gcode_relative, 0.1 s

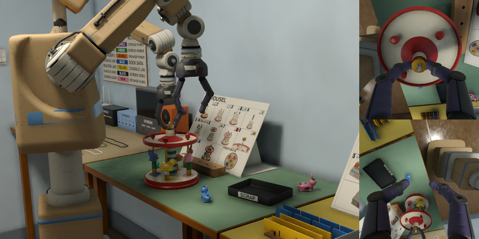R 371 -108 1111, 0 0 -100, -100 4 0, 37, tips 0 -27 145, 0 27 146. L 390 265 994, 0 0 -100, 98 22 0, 21, tips 0 19 146, 0 -19 146. Base. Camera -39 -1503 1356, 25 95 -18, 96 -26 -3

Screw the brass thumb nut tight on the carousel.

T1 G91 G1 X0.0 Y0.0 Z0.0 A0.0 B0.0 C0.0 S37.7
T2 G91 G1 X-0.1 Y-0.3 Z0.4 A0.1 B0.1 C-12.0 S6.4
